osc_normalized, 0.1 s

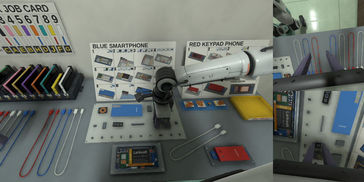R 399 -183 21, 0 -1 -100, 98 -22 0, 27. L 397 365 165, 0 0 -100, 20 98 0, 60. Base. Camera 147 -21 528, 66 -18 -73, -26 -97 0

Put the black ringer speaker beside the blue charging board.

[-0.006, 0.002, 0.019, 0.000, 0.000, 0.000, 0.61, 0.000, 0.000, 0.000, 0.000, 0.000, 0.000, 0.07, 0.000, 0.000, 0.000]
